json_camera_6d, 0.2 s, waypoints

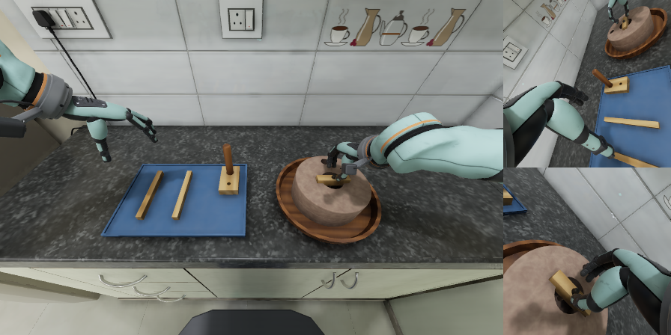R 219 9 456, -2 66 75, -7 -75 66, 31, tips 12 18 104, 20 62 105, 5 61 105. L -249 -43 359, 0 68 74, -71 51 -48, 79, tips 13 7 104, 18 -85 105, 3 -85 105. Base. Head 0 38. Camera 470, 0 -68 -74
{"right": {"position": [0.219, 0.009, 0.456], "rotation": [-0.998, 0.040, -0.056, -0.067, -0.752, 0.655], "gripper": 0.031, "thumb": [0.012, 0.018, 0.104], "index": [0.020, 0.062, 0.105], "middle": [0.005, 0.061, 0.105]}, "left": {"position": [-0.249, -0.043, 0.359], "rotation": [0.700, 0.528, -0.482, -0.715, 0.512, -0.476], "gripper": 0.079, "thumb": [0.013, 0.007, 0.104], "index": [0.018, -0.085, 0.105], "middle": [0.003, -0.085, 0.105]}, "base": [0.000, 0.000, 0.000], "head": [0.001, 0.662]}

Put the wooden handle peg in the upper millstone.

{"right": {"position": [0.195, -0.020, 0.433], "rotation": [-0.989, 0.098, -0.108, -0.145, -0.746, 0.650], "gripper": 0.038, "thumb": [0.012, 0.014, 0.104], "index": [0.020, 0.064, 0.105], "middle": [0.005, 0.064, 0.105]}, "left": {"position": [-0.249, -0.043, 0.359], "rotation": [0.700, 0.527, -0.482, -0.715, 0.513, -0.476], "gripper": 0.079, "thumb": [0.012, 0.007, 0.104], "index": [0.018, -0.085, 0.105], "middle": [0.003, -0.086, 0.105]}, "base": [0.000, 0.000, 0.000], "head": [0.001, 0.661]}
